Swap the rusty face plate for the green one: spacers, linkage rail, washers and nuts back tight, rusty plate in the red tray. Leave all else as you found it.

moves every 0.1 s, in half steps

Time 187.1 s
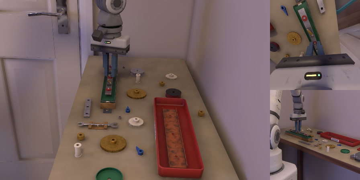C528 R483598461500600500401500514013e421484421

R500498500500386500500
R500498500500386500500
R500500500500384500500
R500500500500384500500
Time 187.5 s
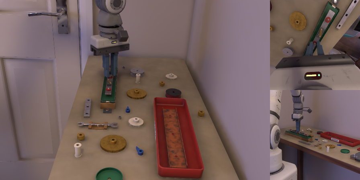C528 R483598461500600500423500436013e421484420

R500500500500384500500
R500500500500384500500
R500500500500384500500
R500500500500386500500
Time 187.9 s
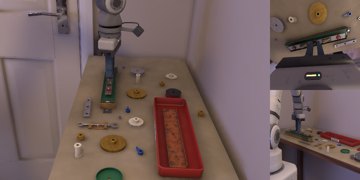C528 R483598461500600500496500400013e421484420

R500500500500386500500
R500498500500384500500
R500498500500384500500
R500500500500384500500
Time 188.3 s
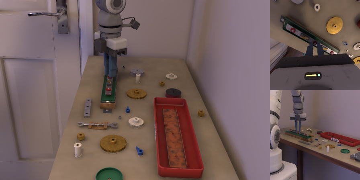C528 R483598461500600500571500430013e421484420

R500500500500384500500
R500500500500386500500
R498500499500386500500
R498500499500384500500
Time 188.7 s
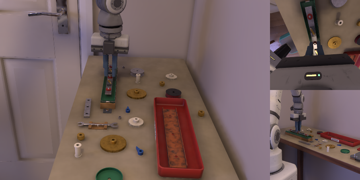C528 R483598461500600500600500505013e421484421

R500500500501384498500
R500500500501384498500
R500498500500384500500
R500498500500384500500
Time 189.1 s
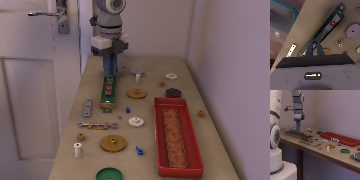C528 R483598461500600500570500571013e421484420

R500500500500392500500
R498500499500432500500
R500500500500474500500
hold
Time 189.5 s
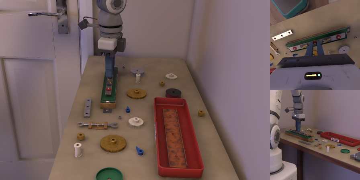C528 R483598461499600500516500599013e421484421

hold
R500500500501506498487
R500500500501516498500
R500498500500538500500
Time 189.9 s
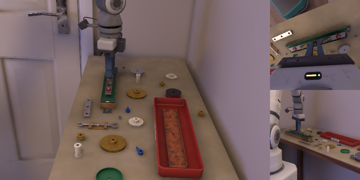C528 R483598461500600500521500598010e421484420

R500498500500562500500
R500498500500588500500
R500498500500604500500
R500498500500612500500
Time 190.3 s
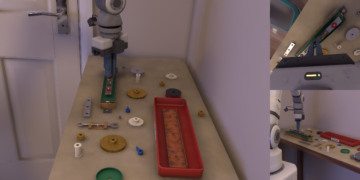C528 R483598461500600500571500570007e421484420

R500498500500616500500
R500498500500616500500
R500498500500616500500
R500498500502616501500
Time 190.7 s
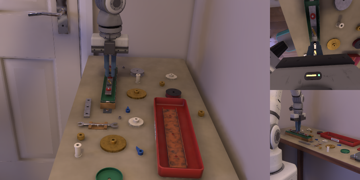C528 R483598461500600500600500494007e421484421

R498498499502616501500
R498498499500614500500
R498498499499614502500
R498498499501616503500
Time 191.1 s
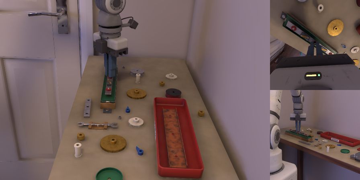C528 R483598461500600500563500422007e421484421

R498498499502616501500
R498498499500616500500
R498498499500616500500
R498498499500616500500
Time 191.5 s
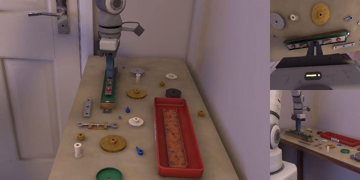C528 R483598461500600500495500400007e421484420

R498498499502616501500
R497498501502614501500
R499498502500614500500
R499498502499616502500
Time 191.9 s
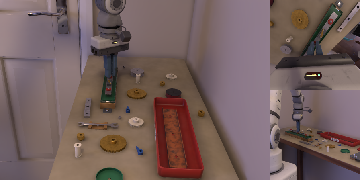C528 R483598461500600500423501437007e421484420

R499498502502616501500
R499498502502616501500
R499498502500616500500
R499498502500616500500
